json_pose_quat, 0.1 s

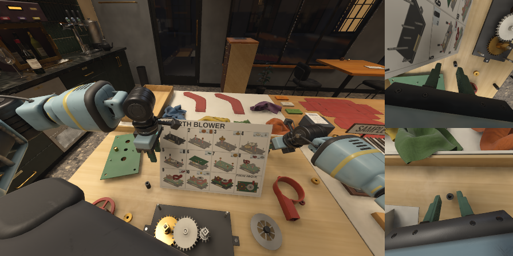R 725 -188 64, 41 24 -88, 50 -86 0, 36. L 409 261 182, 0 0 -100, -97 -26 0, 36. Base. Camera 184 30 561, 71 27 -65, 36 -93 0
{"right": {"position": [0.725, -0.188, 0.064], "rotation": [0.062, -0.936, -0.253, -0.237], "gripper": 0.036}, "left": {"position": [0.409, 0.261, 0.182], "rotation": [0.000, 0.793, -0.609, 0.000], "gripper": 0.036}, "base": [0.000, 0.000, 0.000]}

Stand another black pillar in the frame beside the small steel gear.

{"right": {"position": [0.725, -0.188, 0.059]}}
